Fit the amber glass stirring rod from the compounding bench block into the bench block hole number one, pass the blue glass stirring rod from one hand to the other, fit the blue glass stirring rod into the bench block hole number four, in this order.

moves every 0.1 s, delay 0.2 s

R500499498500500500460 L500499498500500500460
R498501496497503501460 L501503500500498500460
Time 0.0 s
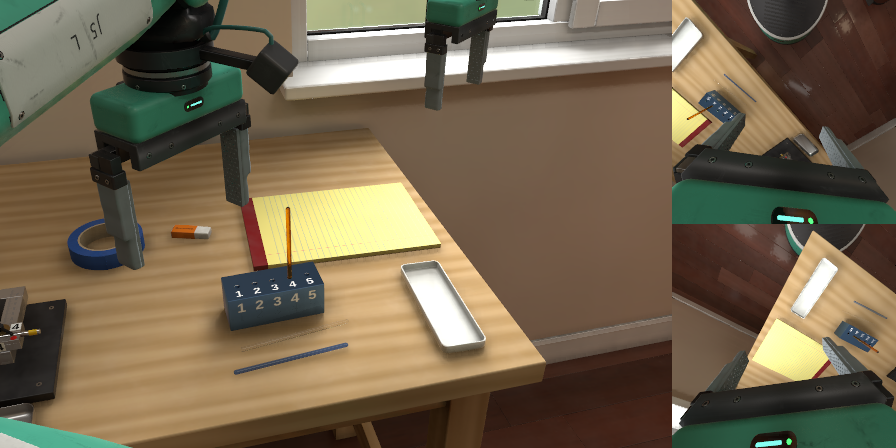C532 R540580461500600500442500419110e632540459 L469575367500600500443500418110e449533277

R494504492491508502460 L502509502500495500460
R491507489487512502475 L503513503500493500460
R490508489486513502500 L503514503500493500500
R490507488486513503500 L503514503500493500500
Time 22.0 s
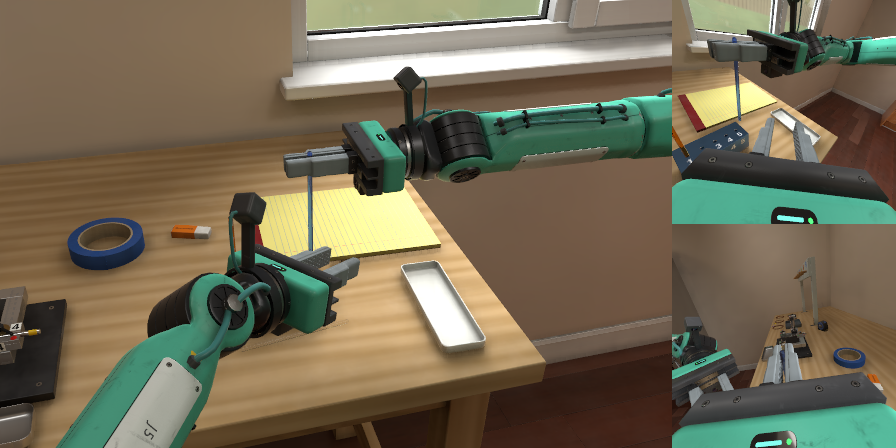C532 R481590427403500474474499597004e626590460 L501609403556526579582500442028e450601270

R495520502
R500512500
R501505498
hold
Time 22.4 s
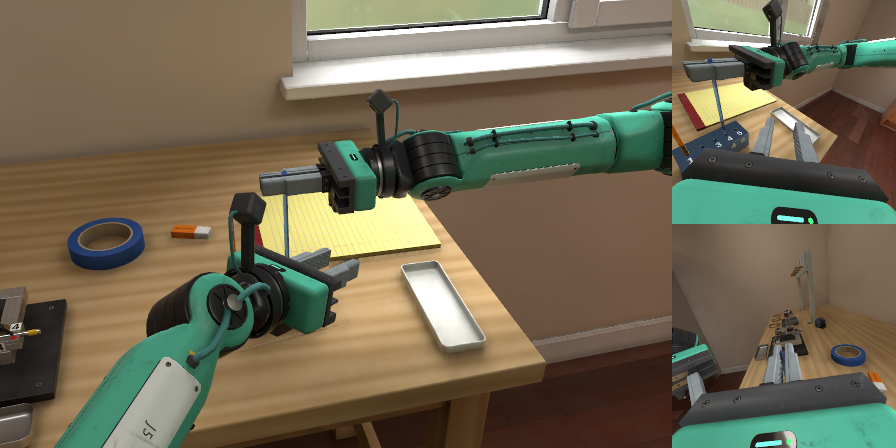C532 R477598429403500475475500597004e623595459 L501609403556526579582500442028e450601270

hold
hold
R501501498
R501503498500500499500
R501505498
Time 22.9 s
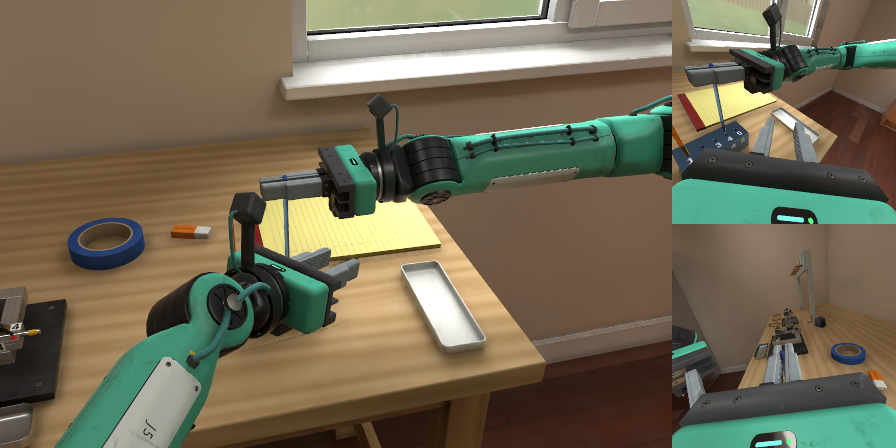C532 R477599429403500475475500597004e622595458 L501609403556526579582500442028e450602270

R501505499
R501505499
R501504498
R500503498
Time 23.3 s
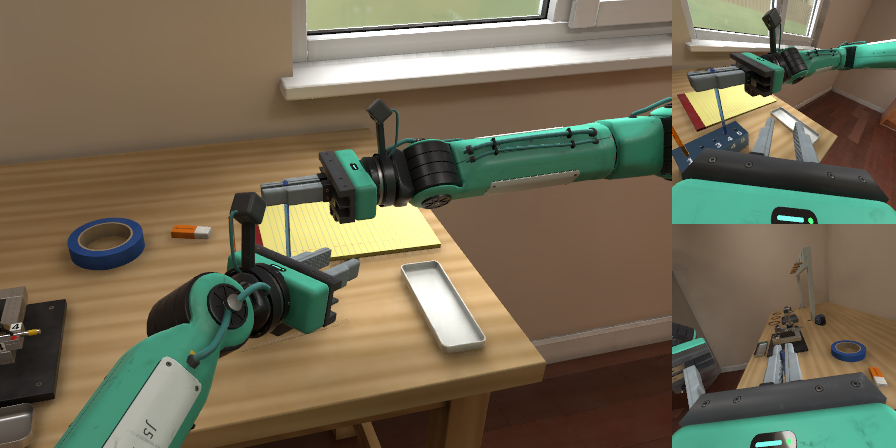C532 R477601429403501475475500597004e623596458 L501609403556526579582500442028e450602270

hold
hold
R501498499
R501500499
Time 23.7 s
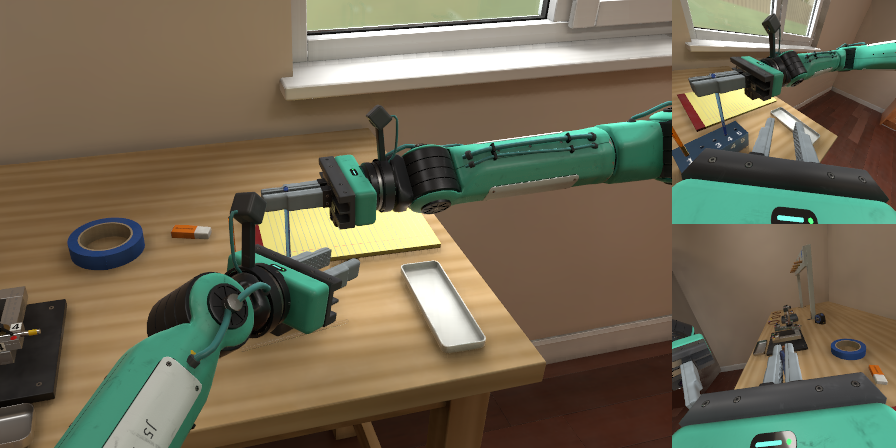C532 R477603429403501475475500597004e623597458 L501609403556526579582500442028e450602270

R501508498
R500516498
R500518499
R501514499
R501509498e497500500
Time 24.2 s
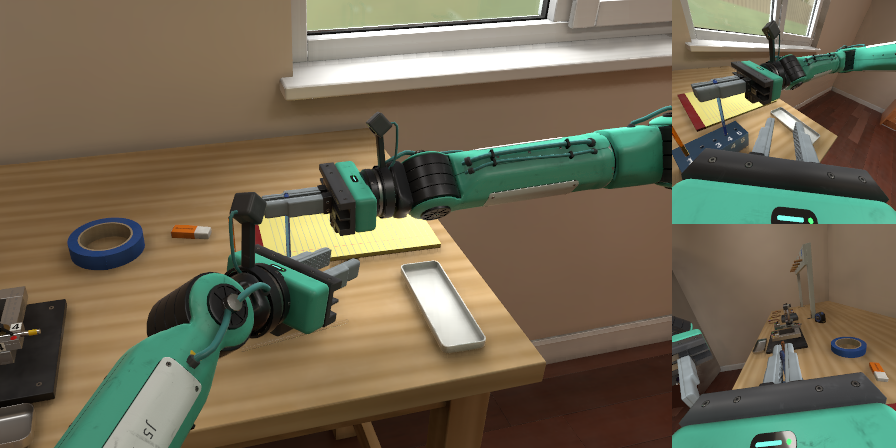C532 R477607429403501475475500597004e623600457 L501609403556526579582500442028e450602270

R500504498e497498501
R500501499e497498501
Re498499501
hold
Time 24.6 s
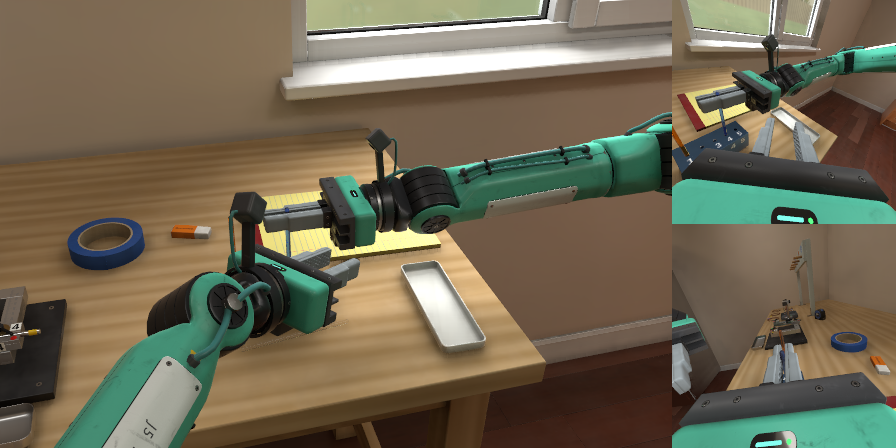C532 R477611429403500475475500597004e622601457 L502609403556526579582500442028e450601270

hold
R501501499500500500530
hold
hold
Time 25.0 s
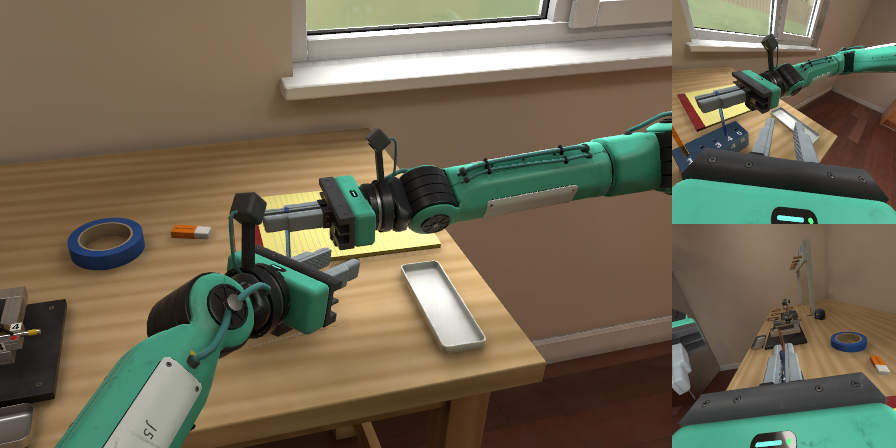C532 R477611429403501475475500597006e622600457 L501609403556526579582500442028e450602270

R500498498
R503498499
R517499502
R532498506
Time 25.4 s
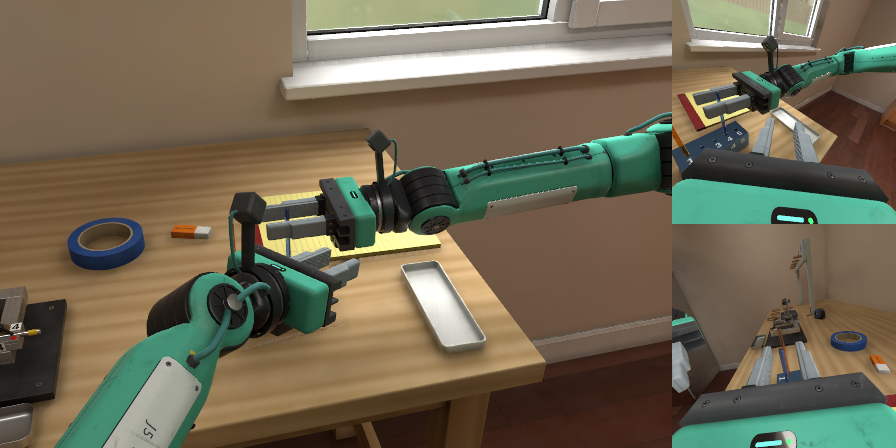C532 R477611429403501475475500597034e623600457 L501609403556526579582500442028e450602270

R541494509
R542490510
R543485510
R540483508
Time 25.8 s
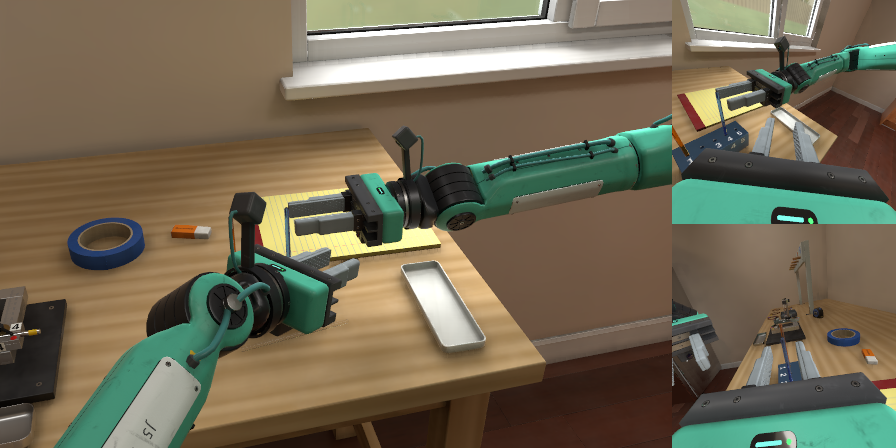C532 R491610432403501475475500597034e638593457 L502609403556526579582500442028e450602270

R526488504
hold
hold
hold
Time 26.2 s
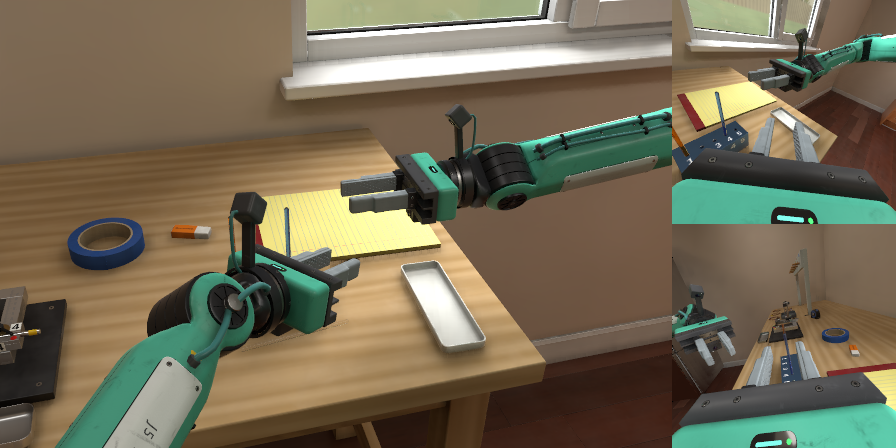C532 R504605435403501475475500597034e648584456 L502609403556526579582500442028e450602270

hold
hold
hold
hold
